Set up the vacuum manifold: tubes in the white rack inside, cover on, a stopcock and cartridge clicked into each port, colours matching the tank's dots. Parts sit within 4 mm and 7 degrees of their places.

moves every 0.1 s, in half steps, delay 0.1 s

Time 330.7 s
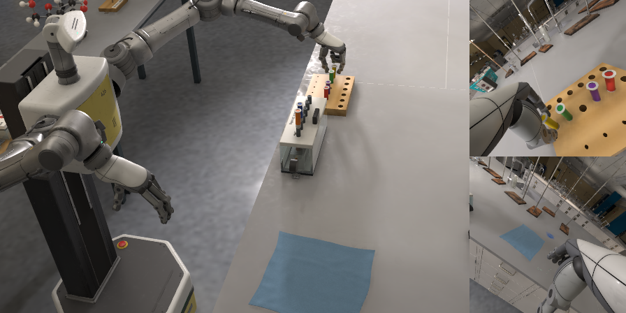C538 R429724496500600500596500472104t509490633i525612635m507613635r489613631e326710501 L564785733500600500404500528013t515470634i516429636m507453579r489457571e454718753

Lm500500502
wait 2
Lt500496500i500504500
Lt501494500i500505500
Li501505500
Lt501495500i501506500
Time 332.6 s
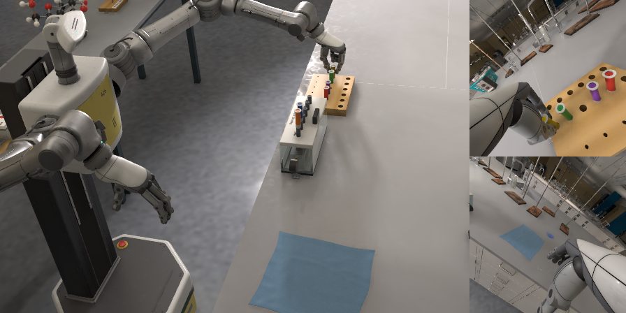C538 R429724496500600500596500472104t509490633i525612635m507613635r489613631e326710501 L564785733500600500404500528002t516462634i517437636m507453573r489456564e454718753

Lt501484494m500500497
Lt501484494m500500497r500499498
Lt501484494m500499498
L498488502t502474490i504525489r500498500
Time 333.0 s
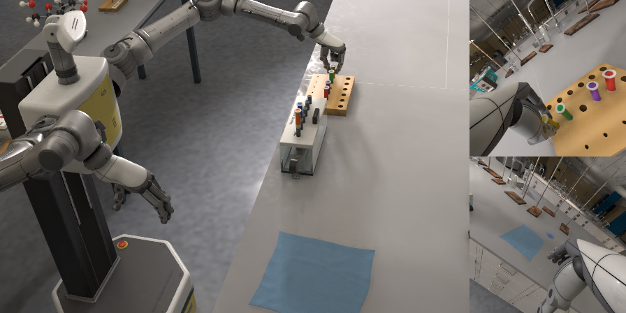C538 R429724496500600500596500472104t509490633i525612635m507613635r489613631e326710501 L564785733500600500404500528002t516463634i518437635m507453569r489455561e454718753

L498470502t505463482i507535481r500499500
L496442500t505462482i507536480
L494416495t505463482
L492398483t503470486i506530485m500499499r500499499e495462485
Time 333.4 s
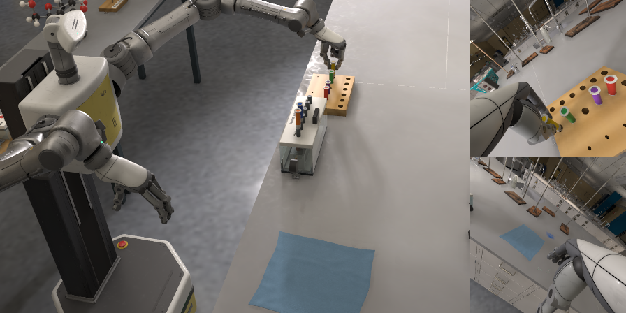C538 R429724496500600500596500472104t509490633i525612635m507613635r489613631e326710501 L564779733500600500404500528001t517462634i517437635m507452568r489454561e453716753

L485396466502500500500t502477491i504523490m500499498r500499498e494454481
L477402447t501481493i503520492e492452483
L473412433t501483494i501518493e490458485
L468424420t502479492i500522490m500500501e492458481
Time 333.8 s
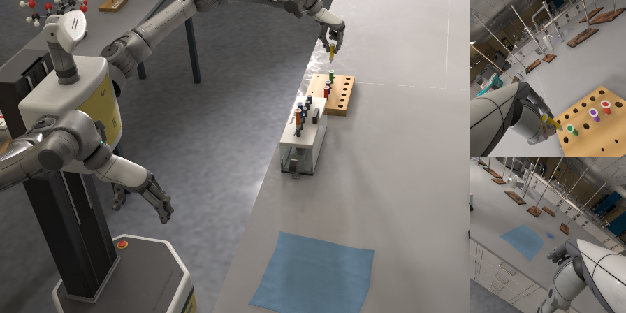C538 R429724496500600500596500472104t509490633i525612635m507613635r489613631e326710501 L561756725500600500404500528002t517462634i518437636m507451567r489453559e450705751

L467434412t503475490i505525489r500500501e494462477
L466442406t503471488i506529487e497464474
L464450404t504468485i507532484e499468472
L460456401t504464483i507535481e501470470
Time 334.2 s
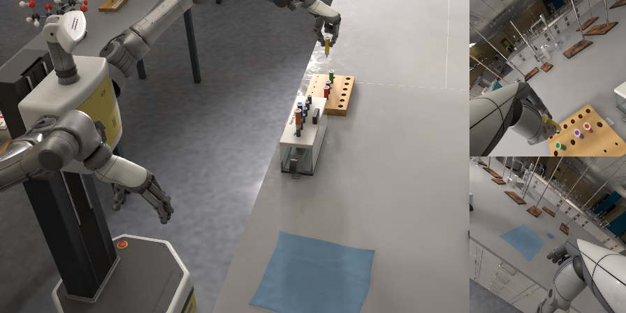C538 R429724496500600500596500472104t509490633i525612635m507613635r489613631e326710501 L554743705500600501404500528002t517462634i517437635m507451567r489453560e448696747

L460462399t505463482i508536480e502470466
L460468397t505463482e506472460
L461474395t504463482e507474456
L461478395t505463482e507476450
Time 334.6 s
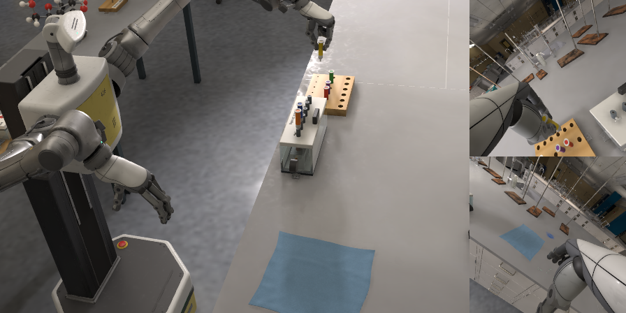C538 R428724496500600500596500472104t509490633i525612635m507613635r489613631e326710501 L547736686500600501404500528001t517461634i517437635m507451567r489453560e448691742

L461484395t504463482e509478449
L461488395t504463482e510480445
L459494395t504463482e510480441
L459506395t504463482e512486439
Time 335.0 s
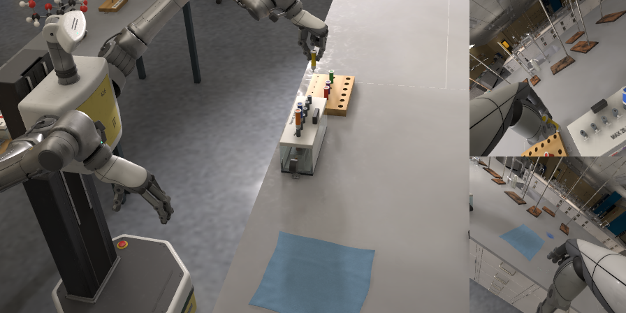C538 R428725495500600500596500472104t509490633i525612635m507613635r489613631e326710501 L538732661500600501404500528001t517461634i517437635m507451567r489453560e449685729

L461516395t504463482e515490437
L466530406t504464482e514496439
L468546418t504464482
L476554443t504464482
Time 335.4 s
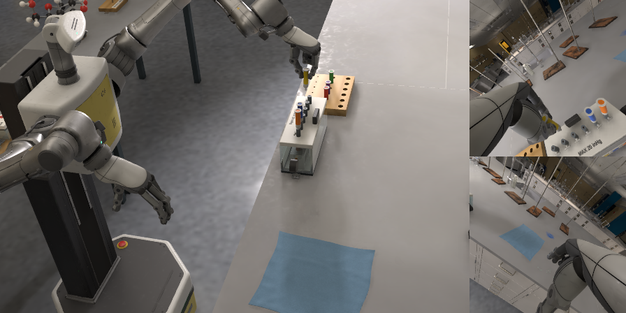C538 R428725495500600500596500472104t509490633i525612635m507613635r489613631e326710501 L531737639500600501404500528001t517461634i517437635m507451567r489453560e452683717

L487552472t503467484i507534482
L495536493t504464482i508537480
L498516504t503470487i506531485
L498502504t501478492i504523490m500500499r500500499
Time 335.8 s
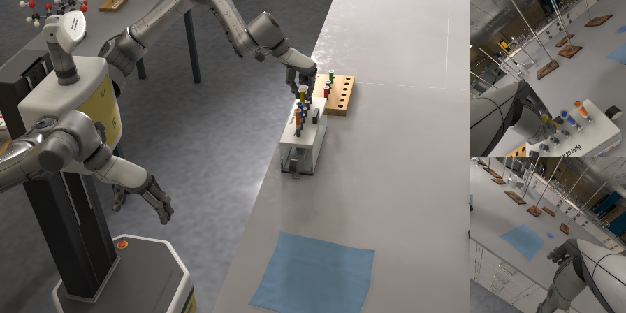C538 R429724496500600500596500472104t509490633i525612635m507613635r489613631e326710501 L528747632500600501404500528001t517461634i517437635m507451567r489453560e454685715

Lt500484494i503518493
Lt501484494
L500498504t501483494
Lt501483494m500500501r500500501
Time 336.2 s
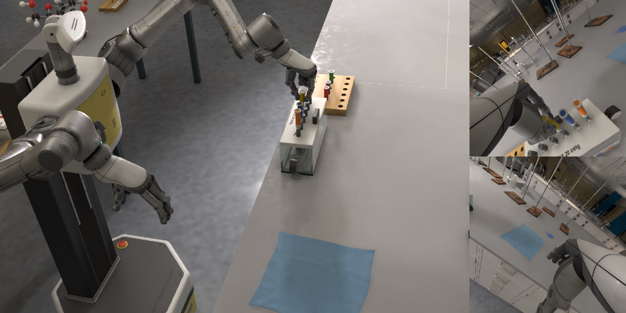C538 R428724495500600500596500472104t509490633i525612635m507613635r489613631e326710501 L528747632500600500404500528002t516462634i518437636m507451567r489453559e454686715

Lt501482494
Lt501482494
Lt501482494
Lt501482494
L497498506t501482494
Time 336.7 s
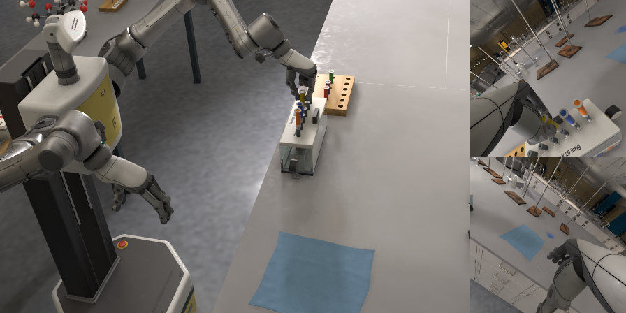C538 R428725495500600500596500472104t509490633i525612635m507613635r489613631e326710501 L528747632500600500404500528002t516463634i517437635m507451567r489453560e454686715

Lt501482494
Lt501482494
Lt501482494
Lt501482494
L500500502t501482494
L502504502t501482494
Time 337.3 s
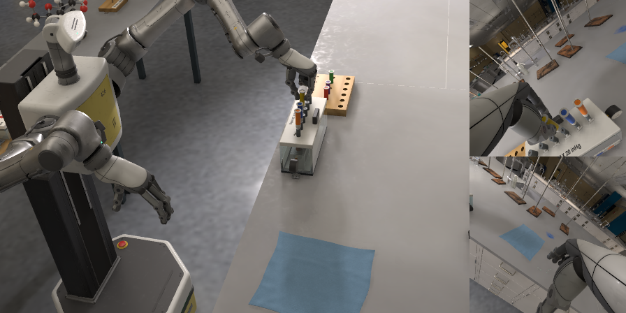C538 R428725495500600500596500472104t509490633i525612635m507613635r489613631e326710501 L528747633500600500404500528002t516463634i517437635m507451567r489453560e454686715

L502508502t501482494
L502510502t501482494
L500512502t501482494
L498512504t501482494
